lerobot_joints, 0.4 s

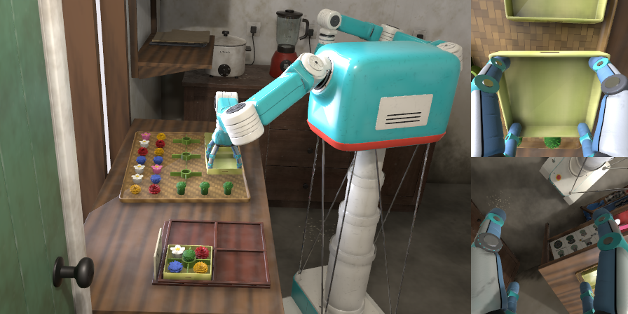R joints 91 19 -58 98 92 -105 7, 354 21 280, 0 0 -100, 0 100 0, 126, tips 0 -73 123, 72 0 123, 0 72 123, -72 0 123. L joints -52 60 28 138 -116 83 -42, 134 487 65, 2 0 -100, 53 -85 1, 121, tips 0 67 123, 67 0 124, 0 -67 123, -67 0 123. Torso joints 473. Base. Camera -1272 978 792, 84 -32 -43, -33 -94 5
{"right_j1.pos": 90.5, "right_j2.pos": 19.3, "right_j3.pos": -57.6, "right_j4.pos": 98.2, "right_j5.pos": 92.5, "right_j6.pos": -105.0, "right_j7.pos": 6.7, "right_grip.pos": 100, "right_thumb_x.pos": 0.0, "right_thumb_y.pos": -72.6, "right_thumb_z.pos": 123.2, "right_index_x.pos": 72.4, "right_index_y.pos": 0.0, "right_index_z.pos": 123.3, "right_middle_x.pos": 0.0, "right_middle_y.pos": 72.4, "right_middle_z.pos": 123.3, "right_ring_x.pos": -72.4, "right_ring_y.pos": 0.0, "right_ring_z.pos": 123.3, "left_j1.pos": -52.4, "left_j2.pos": 60.1, "left_j3.pos": 28.1, "left_j4.pos": 138.3, "left_j5.pos": -116.2, "left_j6.pos": 83.4, "left_j7.pos": -42.4, "left_grip.pos": 96, "left_thumb_x.pos": 0.0, "left_thumb_y.pos": 67.2, "left_thumb_z.pos": 123.3, "left_index_x.pos": 67.2, "left_index_y.pos": 0.0, "left_index_z.pos": 123.6, "left_middle_x.pos": 0.0, "left_middle_y.pos": -67.2, "left_middle_z.pos": 123.5, "left_ring_x.pos": -67.2, "left_ring_y.pos": 0.0, "left_ring_z.pos": 123.5, "t1.pos": 473.0, "forward.pos": 0.0, "left.pos": 0.0, "turn_left.pos": 0.0}

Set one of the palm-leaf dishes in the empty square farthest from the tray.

{"right_j1.pos": 90.7, "right_j2.pos": 19.3, "right_j3.pos": -57.5, "right_j4.pos": 98.1, "right_j5.pos": 92.6, "right_j6.pos": -105.1, "right_j7.pos": 6.6, "right_grip.pos": 100, "right_thumb_x.pos": 0.0, "right_thumb_y.pos": -72.5, "right_thumb_z.pos": 123.2, "right_index_x.pos": 72.3, "right_index_y.pos": 0.0, "right_index_z.pos": 123.3, "right_middle_x.pos": 0.0, "right_middle_y.pos": 72.3, "right_middle_z.pos": 123.3, "right_ring_x.pos": -72.3, "right_ring_y.pos": 0.0, "right_ring_z.pos": 123.3, "left_j1.pos": -57.8, "left_j2.pos": 42.1, "left_j3.pos": 46.9, "left_j4.pos": 134.6, "left_j5.pos": -112.3, "left_j6.pos": 93.4, "left_j7.pos": -52.6, "left_grip.pos": 100, "left_thumb_x.pos": 0.0, "left_thumb_y.pos": 70.2, "left_thumb_z.pos": 122.3, "left_index_x.pos": 71.2, "left_index_y.pos": 0.0, "left_index_z.pos": 122.6, "left_middle_x.pos": 0.0, "left_middle_y.pos": -71.2, "left_middle_z.pos": 122.5, "left_ring_x.pos": -71.2, "left_ring_y.pos": 0.0, "left_ring_z.pos": 122.5, "t1.pos": 471.2, "forward.pos": 0.0, "left.pos": 0.0, "turn_left.pos": 0.0}
